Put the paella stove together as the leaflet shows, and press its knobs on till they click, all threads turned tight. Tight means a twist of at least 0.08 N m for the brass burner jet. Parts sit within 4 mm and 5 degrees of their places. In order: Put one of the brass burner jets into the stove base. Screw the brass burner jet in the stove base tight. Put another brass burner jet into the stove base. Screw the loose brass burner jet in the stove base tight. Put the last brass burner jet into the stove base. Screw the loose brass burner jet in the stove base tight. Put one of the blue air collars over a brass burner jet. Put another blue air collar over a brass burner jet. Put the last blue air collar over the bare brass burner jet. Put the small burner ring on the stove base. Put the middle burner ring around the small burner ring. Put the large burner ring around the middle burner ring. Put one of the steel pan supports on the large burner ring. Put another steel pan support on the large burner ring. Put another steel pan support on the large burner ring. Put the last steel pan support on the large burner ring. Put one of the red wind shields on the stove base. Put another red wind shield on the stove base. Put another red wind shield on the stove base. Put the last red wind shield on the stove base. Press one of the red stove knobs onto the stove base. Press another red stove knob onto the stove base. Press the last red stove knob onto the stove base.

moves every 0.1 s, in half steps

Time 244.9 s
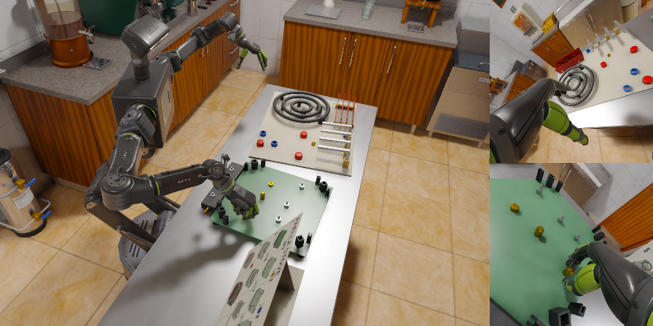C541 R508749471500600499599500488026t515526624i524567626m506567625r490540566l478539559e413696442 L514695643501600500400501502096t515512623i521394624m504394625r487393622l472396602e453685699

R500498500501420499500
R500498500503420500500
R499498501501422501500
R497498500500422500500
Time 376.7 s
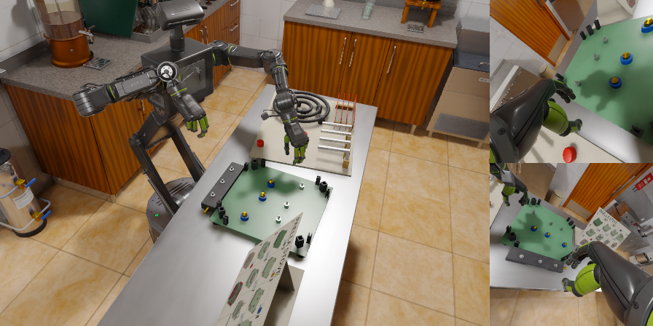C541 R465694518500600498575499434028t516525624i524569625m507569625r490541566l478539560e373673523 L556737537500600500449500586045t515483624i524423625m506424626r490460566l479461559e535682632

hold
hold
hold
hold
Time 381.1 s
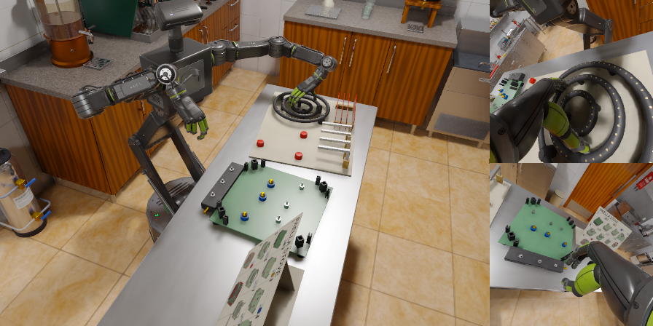C541 R464695515500600499575499434028t516525624i524569625m507569625r490541566l478539560e373673523 L580746656500600500595500532096t515523618i521384618m504383620r487383616l472387595e546696703

hold
hold
hold
L496498499
hold
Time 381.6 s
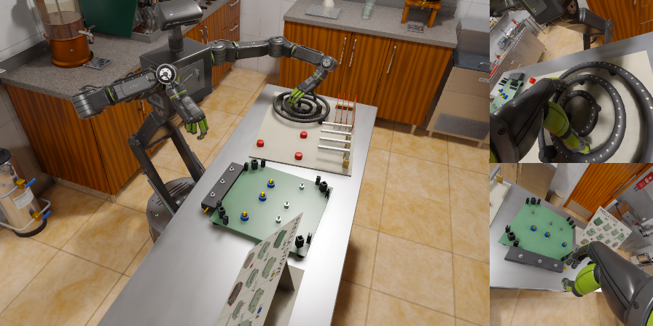C541 R464695515500600499575499434028t516525624i524569625m507569625r490541566l478539560e373673523 L580746656501600500595499532096t515523618i521384618m504383620r487383616l472387595e546696703

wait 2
L499498499
L497502497
L496506496
L497508497
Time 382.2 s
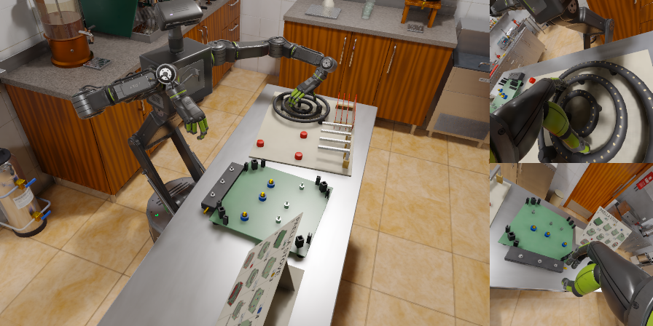C541 R464695515500600499575499434028t516525624i524569625m507569625r490541566l478539560e373673523 L580747655501600500595499532096t515523618i521384618m504383620r487383616l472387595e546697703

L499508499
L499508501
L497508500
L497510500
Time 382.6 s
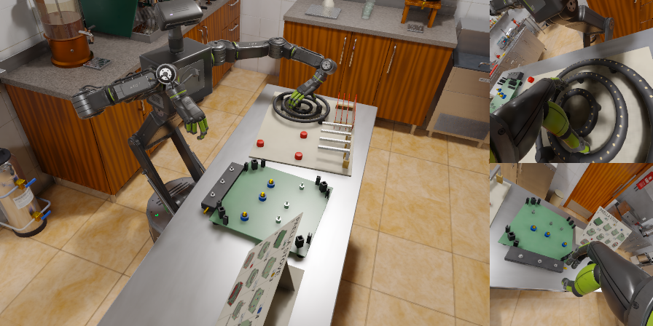C541 R464695515500600499575499434028t516525624i524569625m507569625r490541566l478539560e373673523 L580749655500600500595499532096t515523618i521384618m504383620r487383616l472387595e546698703

L497510500
L499510501
L499508501
L499508501
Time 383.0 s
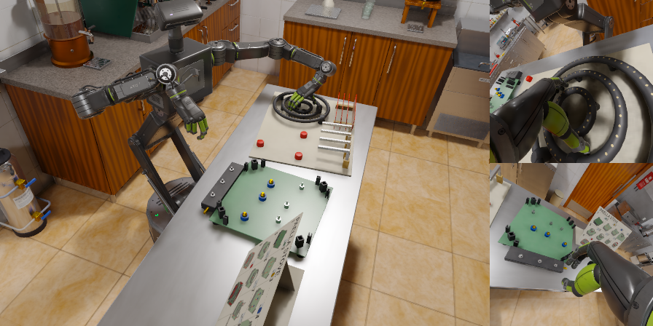C541 R464695515500600499575499434028t516525624i524569625m507569625r490541566l478539560e373673523 L580752655501600500595499532096t515523618i521384618m504383620r487383616l472387595e546699703

L499508501
L499508501
L500508500
L501506501
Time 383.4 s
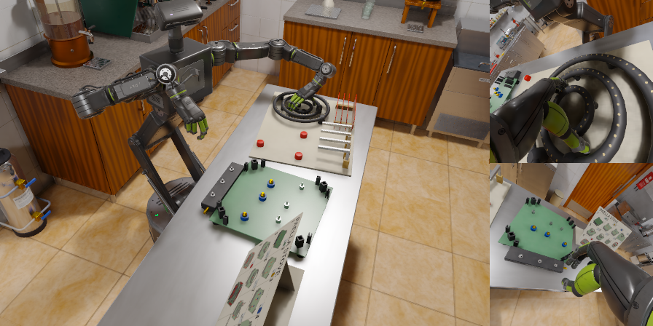C541 R464695515500600499575499434028t516525624i524569625m507569625r490541566l478539560e373673523 L580754655500600500595499532096t515523618i521384618m504383620r487383616l472387595e546699702

L501504501
hold
hold
hold
Lt500494502i500505503m500506503r500506503l500506506
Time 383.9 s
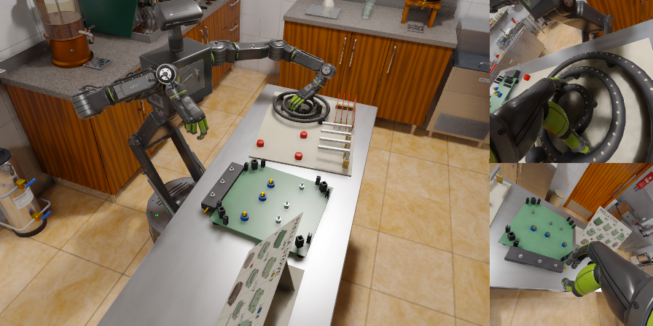C541 R464695515500600499575499434028t516525624i524569625m507569625r490541566l478539560e373673523 L581755655501600500595499532096t515523618i521384618m504383620r487383616l472387595e546700702

Ll500504504
Li501500500m500506503r500505503l500506505
Li500499499m500505503r500504503l500504503
Lt500500501m500505503r500504502l500507504
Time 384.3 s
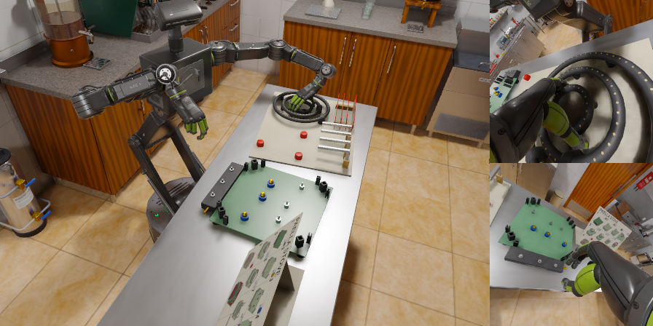C541 R464695515500600499575499434028t516525624i524569625m507569625r490541566l478539560e373673523 L581755655501600500595499532096t515517620i521385619m504391624r487390620l472394601e546700702

Lt500500501m500505502r500505502
Lt500504498m500506501r500505501
Lt500497500i500501500m500501500r500502501l500498499
Lt500491503i500504502m500502501
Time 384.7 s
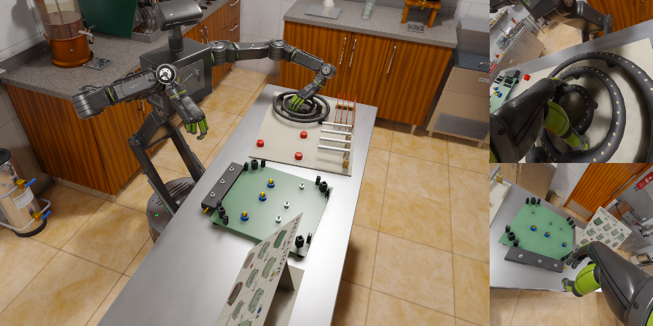C541 R464695515500600499575499434028t516525624i524569625m507569625r490541566l478539560e373673523 L581755655501600500595499532096t515517620i521385619m504395625r487395622l472397603e546700702

Lt500482505i500508503m500503501
Lt500478505i500510504m500506501
Lm500506500
Lt500481503i500509503m500508500r500504501l500501501
Lm500508501
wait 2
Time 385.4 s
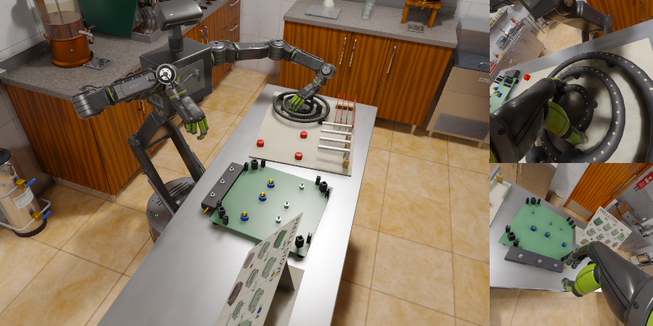C541 R464695515500600499575499434028t516525624i524569625m507569625r490541566l478539560e373673523 L581755655501600500595499532096t515510623i521388620m504395625r487395622l472397603e546700702

L497484500
L497470500
L499458501499500501500
L497456500t498483502i499511504m500509501
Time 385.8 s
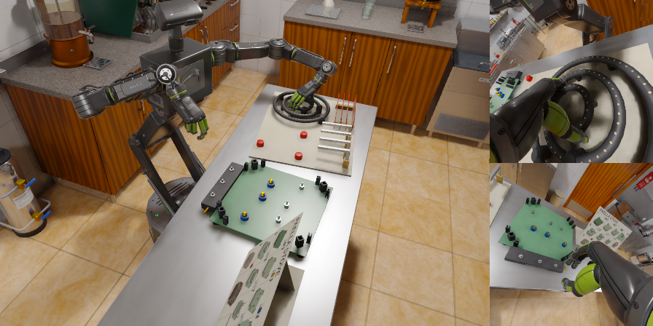C541 R464695515500600499575499434028t516525624i524569625m507569625r490541566l478539560e373673523 L581750655500600500595500532096t517510623i521387619m504394625r487394622l472397603e546698702

L497454500
L497450500
Re503500500 L497440500t496484502m501511501r501504501e503476494
L499430499e501470493
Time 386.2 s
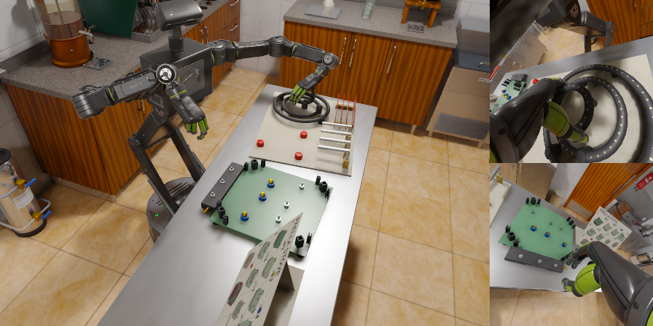C541 R464695515500600499575499434028t516525624i524569625m507569625r490541566l478539560e373673523 L581740655500600500595500532096t517510623i521386619m504394625r487394622l472397603e546695702

L497434500
L497450500
L499472501e498482496
hold
